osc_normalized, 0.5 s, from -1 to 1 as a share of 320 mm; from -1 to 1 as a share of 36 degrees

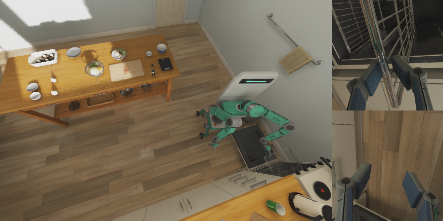R 463 -271 627, 45 3 -89, -89 -7 -45, 46. L 593 514 559, 93 24 -29, 28 7 96, 13. Base. Camera 522 -940 2128, -37 5 -93, 4 100 4

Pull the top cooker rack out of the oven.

[0.000, 0.000, 0.000, 0.000, 0.000, 0.000, 0.20, -0.082, -0.022, 0.000, 0.001, 0.003, -0.004, 0.21, 0.000, 0.000, 0.000]
